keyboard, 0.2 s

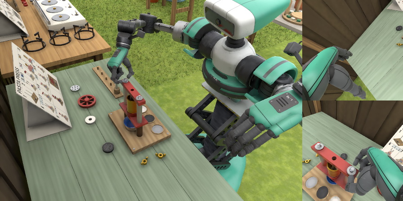R -90 598 781, 30 92 -25, -69 4 -72, 17, tips 16 25 107, 17 68 108, 6 44 64, -10 42 57, -22 41 52. L 239 407 334, 0 100 0, 97 0 23, 96, tips 15 12 123, 21 -106 124, 4 -106 125, -13 -107 122, -28 -104 102. Base. Camera 1592, 2 67 74, 100 -3 0

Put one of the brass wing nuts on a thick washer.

R> z3 middle 0 -1 4 ring 0 0 3 little 1 -1 2
